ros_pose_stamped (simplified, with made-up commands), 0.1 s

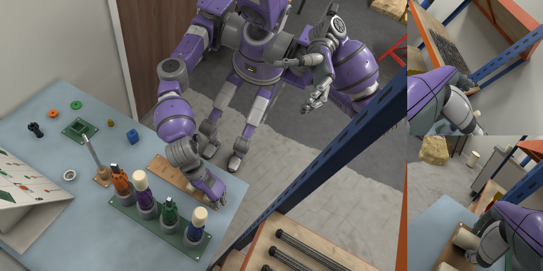R 626 112 24, 0 0 -100, 3 100 0, 29, tips 15 26 124, 21 69 125, 4 70 125, -12 67 122. L 462 179 422, 82 -56 -9, -55 -83 9, 96, tips 15 12 123, 21 -106 124, 4 -106 125, -13 -107 122. Camera 934 168 801, -53 -19 -83, -48 87 10
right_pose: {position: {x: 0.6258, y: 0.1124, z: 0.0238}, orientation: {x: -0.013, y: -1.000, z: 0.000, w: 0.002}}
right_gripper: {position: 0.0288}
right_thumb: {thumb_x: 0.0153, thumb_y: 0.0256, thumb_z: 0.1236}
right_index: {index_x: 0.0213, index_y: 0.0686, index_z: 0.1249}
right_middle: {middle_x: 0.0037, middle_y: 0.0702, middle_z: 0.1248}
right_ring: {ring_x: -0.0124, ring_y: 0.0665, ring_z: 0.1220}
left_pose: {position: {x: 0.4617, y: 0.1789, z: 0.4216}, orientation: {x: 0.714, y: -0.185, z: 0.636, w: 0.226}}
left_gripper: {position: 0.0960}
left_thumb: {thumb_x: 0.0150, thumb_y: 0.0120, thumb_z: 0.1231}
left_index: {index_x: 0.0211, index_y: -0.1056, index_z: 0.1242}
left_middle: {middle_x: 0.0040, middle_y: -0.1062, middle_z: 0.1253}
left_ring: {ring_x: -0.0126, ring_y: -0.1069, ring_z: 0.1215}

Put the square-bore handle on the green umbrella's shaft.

right_pose: {position: {x: 0.6257, y: 0.1125, z: 0.0238}, orientation: {x: -0.013, y: -1.000, z: 0.000, w: 0.002}}
right_gripper: {position: 0.0125}
right_thumb: {thumb_x: 0.0165, thumb_y: 0.0413, thumb_z: 0.1201}
right_index: {index_x: 0.0202, index_y: 0.0593, index_z: 0.1233}
right_middle: {middle_x: 0.0037, middle_y: 0.0658, middle_z: 0.1240}
right_ring: {ring_x: -0.0124, ring_y: 0.0645, ring_z: 0.1219}
left_pose: {position: {x: 0.4618, y: 0.1789, z: 0.4216}, orientation: {x: 0.714, y: -0.185, z: 0.636, w: 0.226}}
